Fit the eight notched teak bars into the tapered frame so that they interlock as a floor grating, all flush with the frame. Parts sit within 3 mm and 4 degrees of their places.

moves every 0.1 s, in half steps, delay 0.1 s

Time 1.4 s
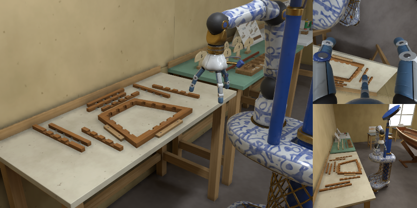C525 R550613534500600501423500436142t500418647i571541647m429541647e616550582

hold
B501501503
B505505509
B510510518
B515514528
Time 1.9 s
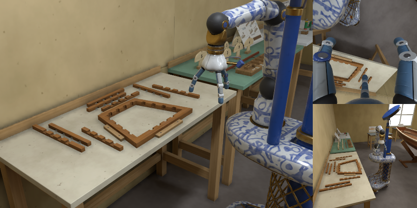C525 R549613532500600501425500434142t500418647i571541647m429541647e614550582

B519519537
B523523545
B526527552
B529531559
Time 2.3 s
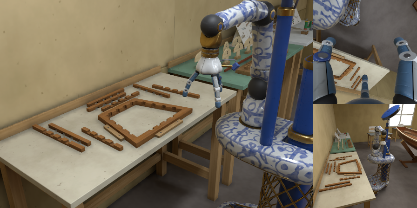C525 R543613522500600501434500425142t500418647i571541647m429541647e603550580

B533534565
B535537570
B537540575
B538541576
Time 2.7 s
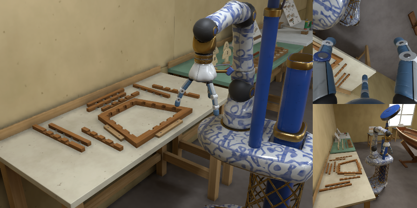C525 R535613504500600500451500413142t500418647i571541647m429541647e582550573

B539542579
B539542579
B539542578
B538541577
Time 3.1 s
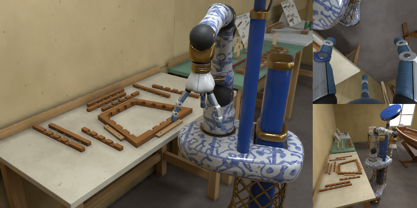C525 R531613481500600500473500404142t500418647i571541647m429541647e560550560

B537540575
B535537570
B533534565
B530531559
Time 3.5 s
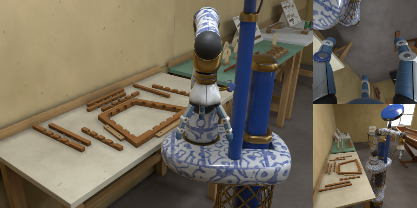C525 R532613459500600500495500400142t500418647i571541647m429541647e543550542

B527528553
B523524545
B519519536
B515514528
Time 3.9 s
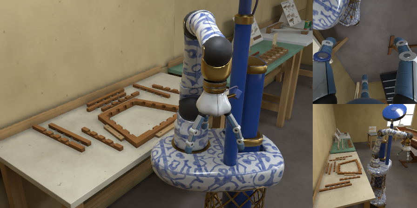C525 R536613445499600500511500401142t500418647i571541647m429541647e533550528

B510509519
B505505510
hold
hold
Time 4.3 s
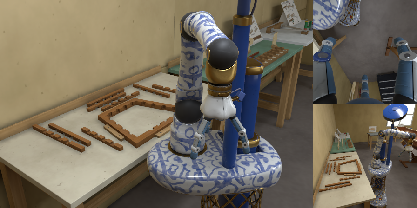C525 R537613441499600500516500401142t500418647i571541647m429541647e530550522

hold
hold
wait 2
E492501
E470502
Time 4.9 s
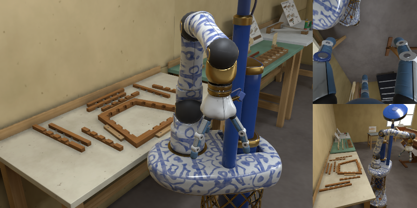C525 R537613441499600500516500401142t500418647i571541647m429541647e530550522

E440504
E407506
E380508
E361510
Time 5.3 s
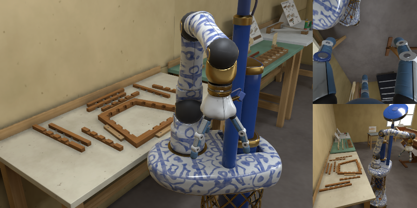C525 R537613441499600500516500401142t500418647i571541647m429541647e530550522

E353511
E356510
E369509
E393507
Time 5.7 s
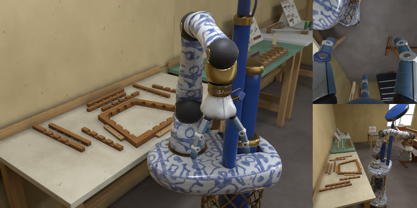C525 R537613441499600500516500401142t500418647i571541647m429541647e530550522

E426505
hold
hold
hold
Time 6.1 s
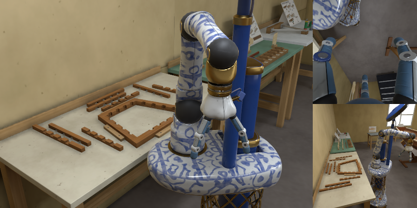C525 R537613441499600500516500401142t500418647i571541647m429541647e530550522

hold
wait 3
R497500501
R483506497501502498500
R456518491502504497500
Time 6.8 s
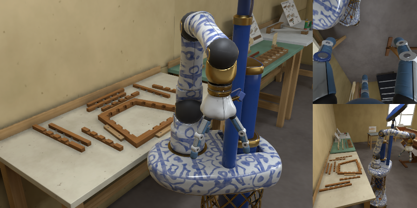C525 R537613441499600500516500401142t500418647i571541647m429541647e530550522

R420534485501508494500
R381548487502512489500
R346560498502516489500
R312572517499520490500
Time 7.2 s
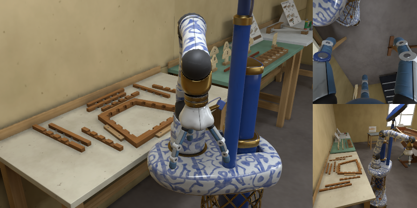C525 R520620438505600502510501401142t500418647i571541647m429541647e526551518

R289582547495524490500
R274588585494528491500
R269592627492532495500e426518489
R284592667491534499500e426518501
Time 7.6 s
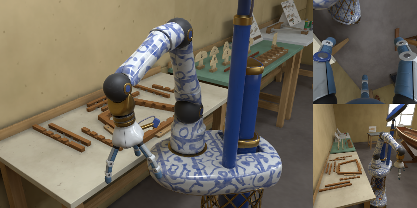C525 R475638449514599498492499400142t500418647i571541647m429541647e513554512

R306592707492534505500e422520515
R342586734496534510500e424520530
R385576747501534513500e431520539
R425568751504532512500e440518543
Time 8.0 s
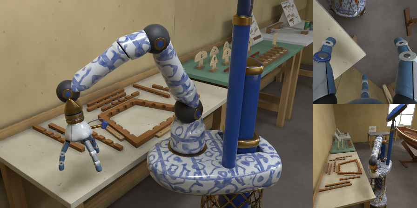C525 R433658491513599489467494406142t500418647i571541647m429541647e495559515

R460556732507528511500e451518545
R489544701511524509500e462516542
R508534661510518506500e473512535
R513522615508512505500e481508526
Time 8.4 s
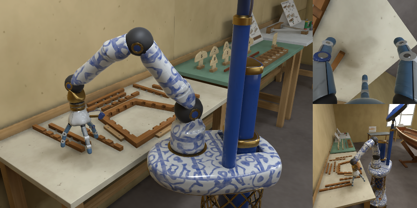C525 R423672542504599490448494415142t500418647i571541647m429541647e483563525

R511512566507508504500e491504514
R506504528
hold
hold
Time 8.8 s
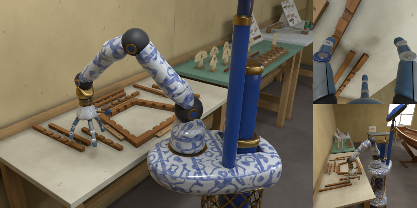C525 R425675559501600493443495418142t500418647i571541647m429541647e480564529

hold
hold
hold
R499498497
hold
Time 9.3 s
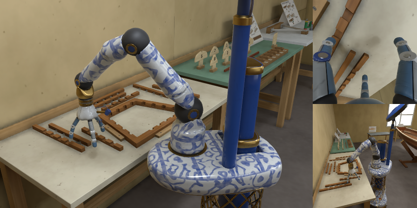C525 R425675559501600494443496418142t500418647i571541647m429541647e481564529

hold
hold
R507504516
R512506534501502498500
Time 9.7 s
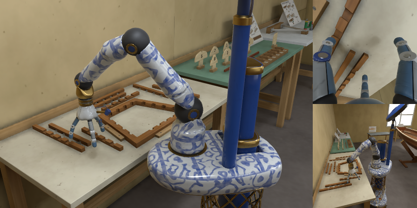C525 R425675559501600494443496418142t500418647i571541647m429541647e481564529

R516510553503506499500
R521512568506508501500
R524510574506510501500
R522508570506508501500
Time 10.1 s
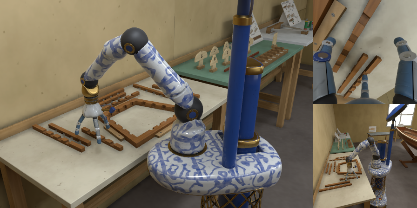C525 R429677572501600497439498420142t500418647i571541647m429541647e479565533

R517508556506506501500
R514504537504504500500
R507500519
R501500506
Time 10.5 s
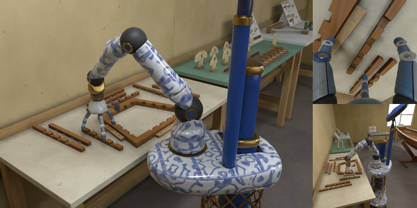C525 R433678583500600500436500423142t500418647i571541647m429541647e478565538

hold
hold
Rt500504500i497498500m503498500
Rt500509502
Rt500532508i497498500m503498500
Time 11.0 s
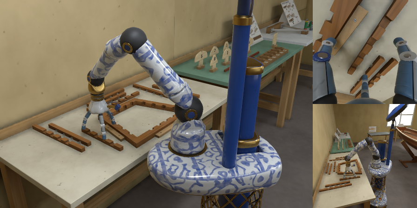C525 R432679583500600500436500423142t500420647i569540647m431540647e478565538

Rt500533506i496497500m505497500
Rt500533504i495497500m505497500
Rt500531499i494497500m506497500
Rt500525497i494497500m506497500
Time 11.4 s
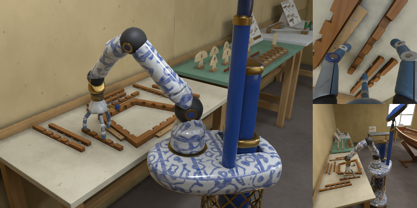C525 R432679583500600500436500423110t500457654i564536647m437536647e478565538

Rt500519496
Rt500512496
Rt500508496
Rt500505497
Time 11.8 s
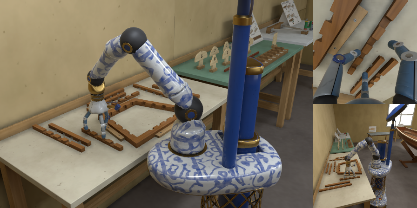C525 R432679583500600500436500423087t500481649i559534647m441534647e478565538

hold
hold
R504508500500502500500
R506516501
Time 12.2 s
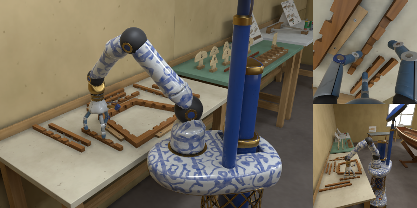C525 R433679583500600500436500423085t500485647i559534647m442534647e478565538

R508518503500502500500
R509520501e489508495
R504528500500502500500e483512497
R500536500
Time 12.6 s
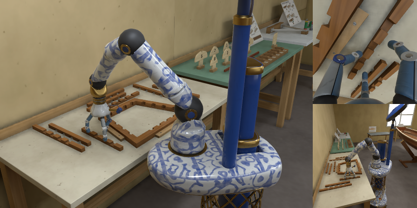C525 R434683583500600500435500424085t500485647i559534647m442534647e476567538

R502532501
R502522501
R501510498
hold
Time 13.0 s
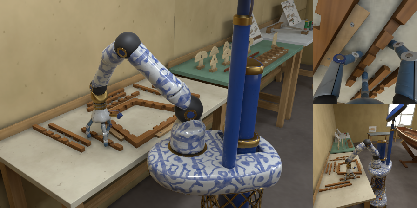C525 R434690583500600500435500424085t500485647i559534647m442534647e473570539

R500500500
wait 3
Rt500507500i490494500m510494500
Rt500518495
hold
Rt500512495
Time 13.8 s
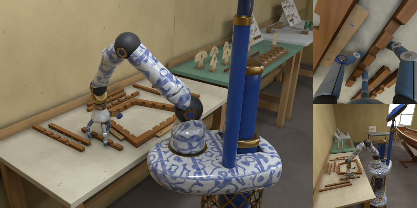C525 R434690583500600500435500424070t500491646i552530647m448530647e473570539

Ri496496499m503497499
Ri494493499m504493499
Ri492490499m506490499
Ri491488499m507488499
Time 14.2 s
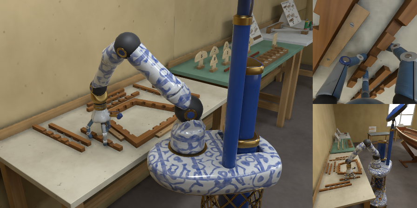C525 R434690583500600500435500424064t500497645i550531646m450531646e473570539

Ri491487499m508486499
Ri492486500m508486500
hold
hold
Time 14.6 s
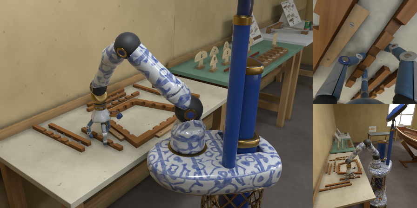C525 R434690583500600500435500424061t500494646i547527646m452526646e473570539

R500492500
R500482500
R500470500
R501464503500502500500
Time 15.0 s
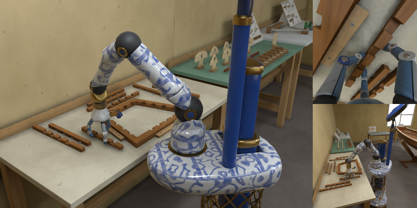C525 R434688583500600500435500424060t500492647i546525646m452525646e474569539

R508462517500508500500
R514462535500516500500
R517474548500524500500
R520488558499532502500
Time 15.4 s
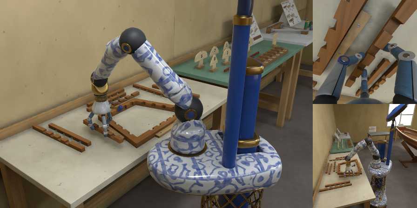C525 R436680587500600500430500429060t500492647i546525646m453525646e478566539

R522496559497536501500
R523498554497536501500
R520500550499536502500e487512518
R519500549501536503500
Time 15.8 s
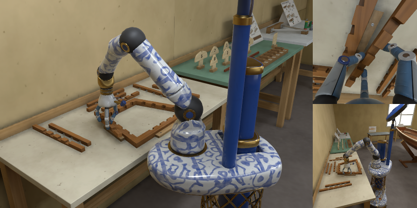C525 R441678600499600499414498449060t500492647i546525647m453525646e477567545

R517500548502536501500
R520500548500538500500
R519500545499536502500
R517498544501536503500
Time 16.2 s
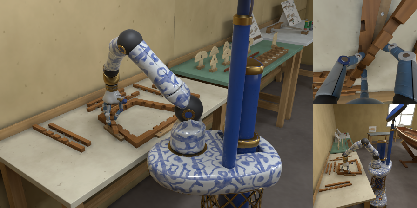C525 R445678610498600499403498476060t500492647i546525647m453525646e474570549

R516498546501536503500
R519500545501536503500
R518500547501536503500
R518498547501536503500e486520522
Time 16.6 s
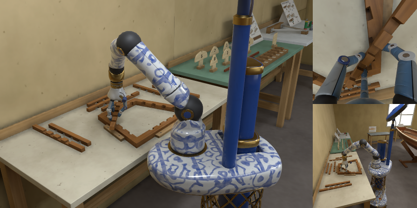C525 R449678621496600500400496504060t500492647i546525647m453525646e472572555

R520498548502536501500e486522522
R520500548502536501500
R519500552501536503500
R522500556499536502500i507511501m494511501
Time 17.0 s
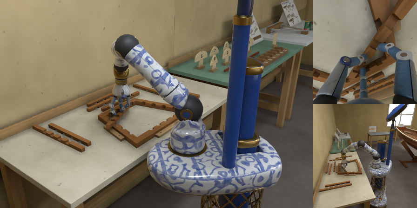C525 R453678631495600501405495532045t500501642i542517646m457517646e470577560

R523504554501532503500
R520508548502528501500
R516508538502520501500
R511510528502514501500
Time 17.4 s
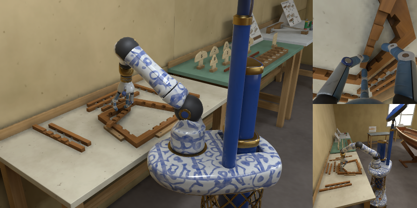C525 R458679643494600502417494555058t500503641i547527647m452526647e469582568

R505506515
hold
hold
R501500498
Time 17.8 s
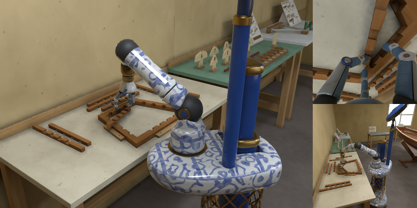C525 R459680647494600503420493560060t500503641i548528647m452528647e469584571

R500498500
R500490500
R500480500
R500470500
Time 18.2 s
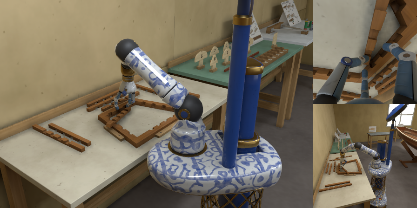C525 R459680647494600504420493560060t500503641i548528647m452528647e469583571

R499466497
R495470482497496501500e503486481
R490476468496490502500
R486486458495482504500
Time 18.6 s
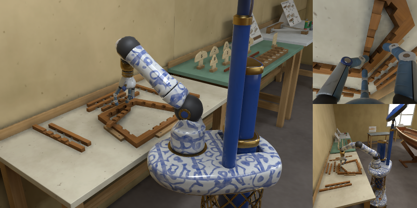C525 R459673645494600503419493559060t500503641i548528647m452528647e471580568

R487494457492476505500
R486500458492472505500
R485506460492472505500
R487512464492476502500
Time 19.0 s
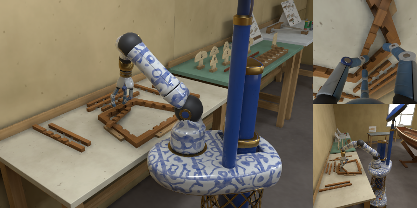C525 R455671636490599497411493544060t500503641i548528647m452528647e473575564

R490516470493482500500
R492518479494486501500
R495514485496490502500
R498508492
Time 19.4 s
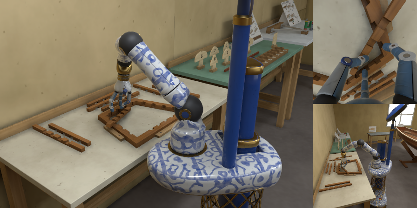C525 R453674629490599491405493531060t500503641i548528647m452528647e474575564

hold
hold
R500500500
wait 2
Rt500481505i510506499m490506499
hold
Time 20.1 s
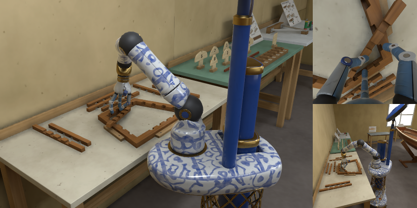C525 R453676628489599490405493529060t500503641i548528647m452528647e474575564

hold
Rm497502500
Ri501501500
hold
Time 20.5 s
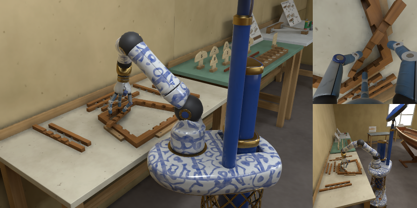C525 R453676628489599490405493529084t500484646i558534646m442533647e474575564

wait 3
R500514500501500503500
R497528501
R497532501501500503500e489514507
R500532500e489514507
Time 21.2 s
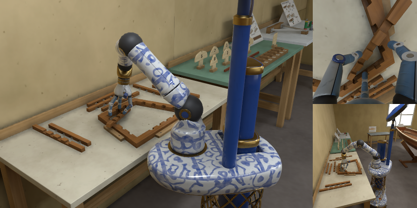C525 R452680628488599490405491529084t500484646i558534646m442533647e473576565

R501528498
R500522500
hold
R500502500
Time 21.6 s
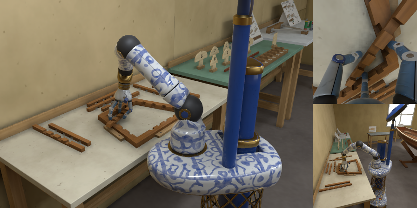C525 R452685628487599490405491529084t500484646i558534646m442533647e471579567

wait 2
Rt500513497i490494500m509495500
hold
Ri492495500
Rt500506498
